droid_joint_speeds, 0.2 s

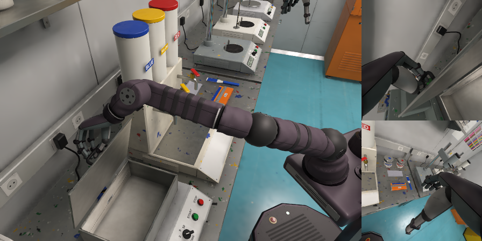R joints -64 21 -9 68 -38 84 51, 486 71 1455, 0 0 -100, 100 0 0, 114, tips 15 -24 137, 21 109 141, 4 109 141, -13 110 136, -28 111 118. L joints -89 -40 -107 48 -82 58 -3, 296 961 1219, -29 34 -89, -71 -70 -4, 0, tips 13 -41 138, 22 -42 140, 5 -48 142, -13 -55 137, -27 -45 121. Torso joints 589. Camera -318 940 1839, 69 -31 -66, -41 -91 0

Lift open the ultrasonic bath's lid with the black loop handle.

[0.00, 0.00, 0.00, 0.00, 0.00, 0.00, 0.00, 0.00, 0.000, 0.000, 0.000, 0.000, 0.000, 0.000, 0.000, 0.000, 0.000, 0.000, 0.000, 0.000, 0.000, 0.000, 0.000, -0.01, -0.02, -0.01, 0.00, -0.01, -0.01, 0.01, 1.00, -0.010, 0.040, 0.025, 0.005, -0.023, 0.016, 0.000, -0.014, 0.007, 0.000, -0.008, 0.005, 0.000, 0.000, 0.000, 0.000]
